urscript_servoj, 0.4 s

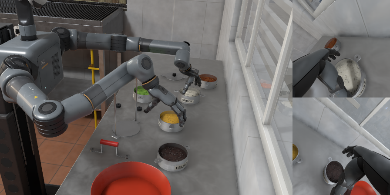R joints 62 56 -49 107 51 -89 68, 644 -167 183, -4 1 -100, 98 -20 -4, 96, tips 17 -27 115, 31 119 115, 6 120 117, -19 120 113. L joints 74 40 -57 36 -137 79 -109, 758 325 67, -2 -1 -100, -52 -85 2, 96, tips 17 26 116, 31 -120 115, 6 -120 117, -19 -120 113. Torso joints 671. Base. Camera 676 -1104 764, -10 87 -47, 99 13 3
servoj([1.0824, 0.9829, -0.8587, 1.8624, 0.8966, -1.5522, 1.1857]) # right
rq_move(0) # right
set_thumb([0.017, -0.027, 0.115]) # right
set_index([0.031, 0.119, 0.115]) # right
set_middle([0.006, 0.120, 0.117]) # right
set_ring([-0.019, 0.120, 0.113]) # right
servoj([1.2980, 0.6995, -0.9918, 0.6367, -2.3923, 1.3704, -1.9064]) # left
rq_move(0) # left
set_thumb([0.017, 0.026, 0.116]) # left
set_index([0.031, -0.120, 0.115]) # left
set_middle([0.006, -0.120, 0.117]) # left
set_ring([-0.019, -0.120, 0.113]) # left
set_torso([0.671])
set_base([0.000, 0.000, 0.0000])

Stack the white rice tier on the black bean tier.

servoj([1.0850, 0.8874, -0.9312, 1.7408, 0.7721, -1.6492, 1.4294]) # right
set_middle([0.006, 0.120, 0.116]) # right
set_ring([-0.020, 0.120, 0.112]) # right
servoj([1.2980, 0.6991, -0.9915, 0.6352, -2.3921, 1.3698, -1.9073]) # left
set_index([0.030, -0.120, 0.115]) # left
set_ring([-0.020, -0.120, 0.113]) # left
